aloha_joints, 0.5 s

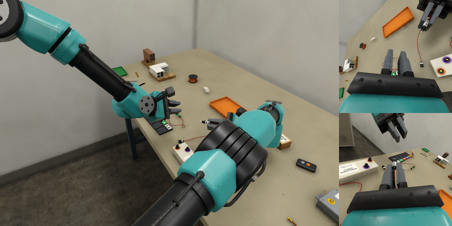R joints 10 73 39 61 104 35, 752 -172 95, -24 97 -1, 84 21 50, 9. L joints -24 49 104 13 -32 106, 720 -42 144, 81 -40 -42, -58 -49 -65, 16. Camera 165 -393 600, 67 45 -59, 54 -84 -4
[-0.422, 0.862, 1.822, 0.222, -0.562, 1.855, 0.17, 0.178, 1.268, 0.678, 1.070, 1.814, 0.619, 0.10]

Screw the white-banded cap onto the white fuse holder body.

[-0.447, 0.909, 1.638, 1.089, -0.703, 1.145, 0.31, 0.178, 1.268, 0.677, 1.070, 1.814, 0.619, 0.00]
